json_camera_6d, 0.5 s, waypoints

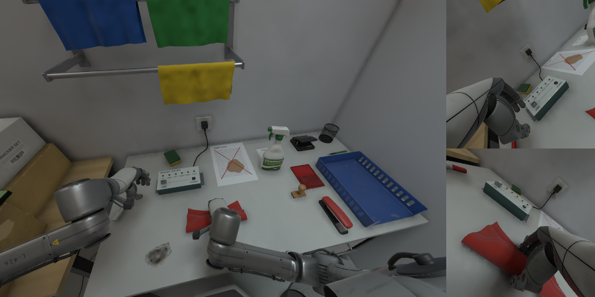R -31 290 666, 0 73 68, -21 -67 72, 39, tips 14 22 134, 25 79 136, 6 76 135, -11 75 131. L -293 148 592, 1 60 80, -6 80 -60, 33, tips 15 -26 134, 25 -76 135, 7 -76 135, -11 -76 131. Base. Head -11 43. Camera 1413, 0 -73 -68
{"right": {"position": [-0.031, 0.290, 0.666], "rotation": [-0.979, 0.142, -0.148, -0.206, -0.667, 0.716], "gripper": 0.039, "thumb": [0.014, 0.022, 0.134], "index": [0.025, 0.079, 0.136], "middle": [0.006, 0.076, 0.135], "ring": [-0.011, 0.075, 0.131]}, "left": {"position": [-0.293, 0.148, 0.592], "rotation": [0.998, 0.042, -0.039, -0.057, 0.798, -0.600], "gripper": 0.033, "thumb": [0.015, -0.026, 0.134], "index": [0.025, -0.076, 0.135], "middle": [0.007, -0.076, 0.135], "ring": [-0.011, -0.076, 0.131]}, "base": [0.000, 0.000, 0.000], "head": [-0.200, 0.749]}

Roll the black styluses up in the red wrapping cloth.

{"right": {"position": [-0.031, 0.291, 0.666], "rotation": [-0.976, 0.149, -0.156, -0.216, -0.661, 0.718], "gripper": 0.032, "thumb": [0.014, 0.022, 0.134], "index": [0.025, 0.069, 0.136], "middle": [0.007, 0.073, 0.136], "ring": [-0.011, 0.065, 0.132]}, "left": {"position": [-0.293, 0.149, 0.592], "rotation": [0.999, 0.040, -0.036, -0.053, 0.797, -0.601], "gripper": 0.033, "thumb": [0.015, -0.026, 0.134], "index": [0.025, -0.076, 0.135], "middle": [0.007, -0.075, 0.135], "ring": [-0.011, -0.076, 0.131]}, "base": [0.001, 0.000, 0.000], "head": [-0.200, 0.749]}
